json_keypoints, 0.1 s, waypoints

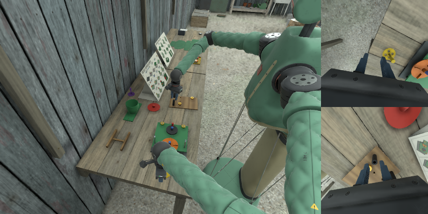R 629 -207 87, 0 0 -100, 91 -41 0, 30. L 571 479 121, 0 -1 -100, 19 -98 1, 36. Base. Camera 484 891 944, 17 -73 -66, -97 -24 2
{"right": {"points": [629.4, -207.6, 207.0, 606.3, -197.1, 87.1, 651.8, -217.8, 86.9]}, "left": {"points": [570.7, 479.9, 241.4, 576.1, 451.4, 121.6, 565.7, 506.5, 121.2]}, "base": [0.0, 0.0, 0.000]}

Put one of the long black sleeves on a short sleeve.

{"right": {"points": [630.7, -206.3, 189.0, 607.8, -195.7, 69.1, 653.3, -216.3, 68.9]}, "left": {"points": [570.2, 479.4, 241.5, 575.7, 451.3, 121.7, 565.8, 506.5, 121.4]}, "base": [0.0, 0.0, 0.001]}
